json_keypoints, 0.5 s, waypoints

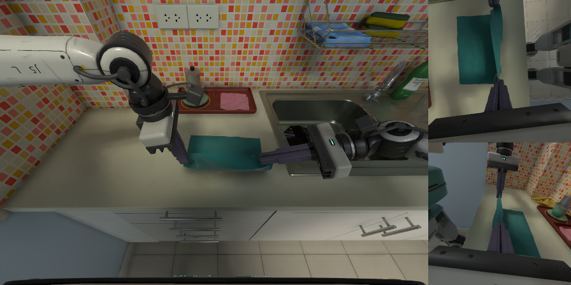R 392 -137 85, 10 90 -42, 99 -9 5, 2. L 394 84 84, 5 -15 -99, -100 -7 -4, 2. Base. Head 0 49. Camera 148 0 428, 66 0 -75, 0 -100 0
{"right": {"points": [379.8, -245.6, 134.8, 381.1, -136.2, 84.4, 402.8, -138.1, 85.4]}, "left": {"points": [388.6, 102.0, 202.8, 383.6, 82.9, 83.9, 405.4, 84.4, 84.7]}, "base": [0.0, 0.0, 0.000], "head": [0.001, 0.849]}

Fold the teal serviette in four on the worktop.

{"right": {"points": [433.1, -250.1, 147.0, 429.6, -141.5, 94.8, 452.3, -143.6, 93.9]}, "left": {"points": [454.8, 97.7, 213.0, 438.7, 78.7, 95.0, 461.7, 79.6, 94.0]}, "base": [0.0, -0.1, 0.000]}
